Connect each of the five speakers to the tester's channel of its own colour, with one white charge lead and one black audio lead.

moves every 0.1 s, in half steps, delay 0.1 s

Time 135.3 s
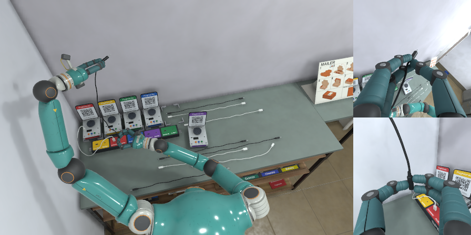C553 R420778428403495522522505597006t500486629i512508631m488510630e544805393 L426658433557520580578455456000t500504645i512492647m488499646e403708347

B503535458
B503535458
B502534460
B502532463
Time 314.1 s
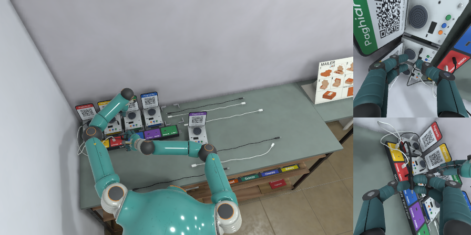C553 R425799437437554555512436576005t500487629i512510630m488510630e536772398 L408802488468593519543532416014t500516645i512484646m488484646e396749408

L498460494506478470500i500499500m500499500
L498460494503476469500
L500460494501476470500
L500462494501478470500
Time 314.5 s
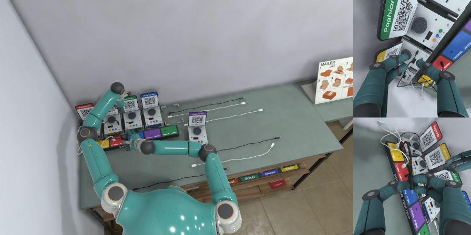C553 R425799437437554555512436576005t500487629i512510630m488510630e536772398 L409793486487597518564522426017t500518645i512484646m488484646e392747406

L500462494500478470500
L499462492498476471500
L501462491498476471500
L501464491495476470500
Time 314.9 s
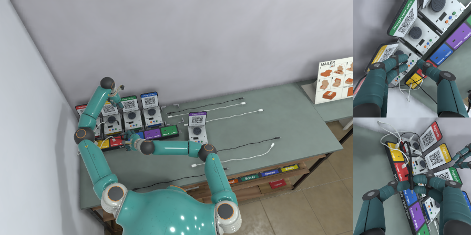C553 R425799437437554555512436576005t500487629i512510630m488510630e536772398 L409786485504598518577508437017t500518645i512483646m488484646e390745404

L501464491493476471500
L501462491493478471500
L501462491491478471500
R499498503 L503464490489478472500
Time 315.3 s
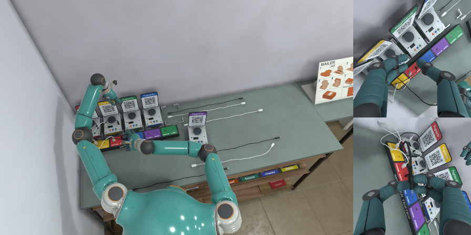C553 R425799437437554555512436576005t500487629i512510630m488510630e536772398 L410777483523596516587487452017t500518645i512483646m488484646e389743403

R503484520 L505464490489478470500
R505466543 L504464488487478471500
R509450565 L504464488486480473500
R512440577 L506466487485480471500
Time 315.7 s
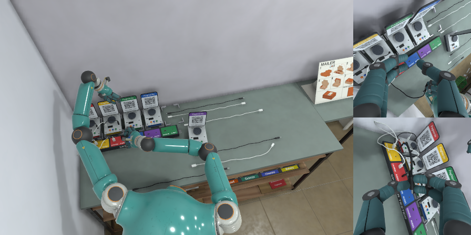C553 R426794443437554555512436576005t500487629i512510630m488510630e536767399 L411767480544589513587461471017t500518645i512483646m488484646e390741403

R514436582502500499500 L507468485483480472500
R512436583 L506468483481480473500
R511436581499500498500 L510470481481482473500
R510436577 L511474479482484475500
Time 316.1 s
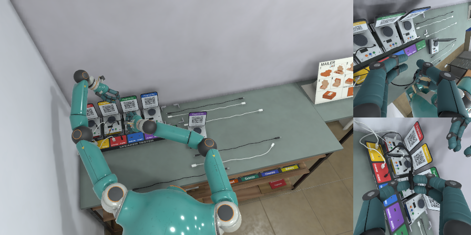C553 R429781459437554556512435575005t500487629i512510630m488510630e534759399 L413761477558581510581443488017t500518645i512483646m488484646e389741403

R509448563 L514484475487488482500e467506476
R506466545 L518496474492494490500
R505482524 L513500482496498495500
hold
